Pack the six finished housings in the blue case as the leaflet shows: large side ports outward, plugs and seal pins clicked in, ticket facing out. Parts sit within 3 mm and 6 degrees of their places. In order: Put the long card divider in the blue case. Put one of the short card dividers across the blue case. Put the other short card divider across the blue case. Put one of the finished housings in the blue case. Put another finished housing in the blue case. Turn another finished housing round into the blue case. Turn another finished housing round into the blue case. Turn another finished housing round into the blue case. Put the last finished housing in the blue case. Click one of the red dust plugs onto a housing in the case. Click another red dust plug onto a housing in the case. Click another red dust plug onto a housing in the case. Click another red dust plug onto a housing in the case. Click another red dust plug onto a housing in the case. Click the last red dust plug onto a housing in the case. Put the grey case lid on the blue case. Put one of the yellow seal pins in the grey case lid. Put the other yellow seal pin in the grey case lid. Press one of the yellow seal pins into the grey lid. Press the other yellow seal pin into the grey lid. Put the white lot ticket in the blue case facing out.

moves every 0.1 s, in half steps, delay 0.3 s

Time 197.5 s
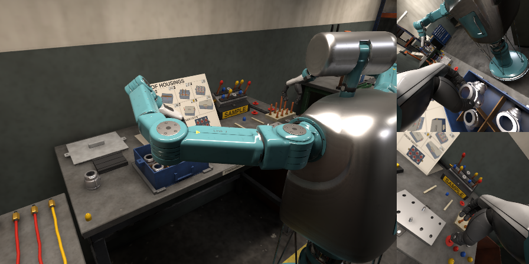C528 R616608541500600499443501582045t515516624i521577626m504576625e703563510 L479612451500600500406500467036t515480624i521429626m503430625e483577384

hold
L500502500
L500514500497500499500
L501530502495498498500
L501554502495498498500e500512504
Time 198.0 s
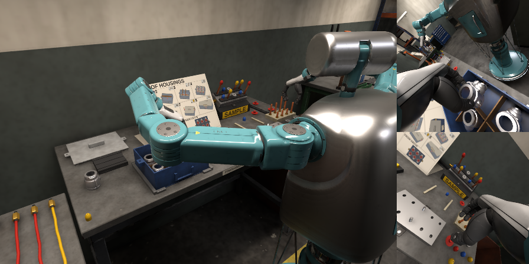C528 R616608541500600499443501582045t515516624i521577626m504576625e703563510 L479613451500600500406500467036t515480624i521429626m503430625e483577384

L500572500e499516498
L500576500
L500572500
L500554500
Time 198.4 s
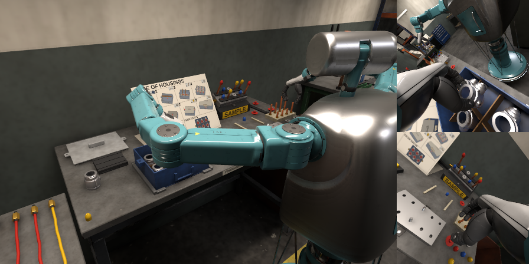C528 R616608541500600499443501582045t515516624i521577626m504576625e703563510 L479623451501600497406500466036t515480624i521429626m503430625e483580384

L500538500
L500518500
hold
hold
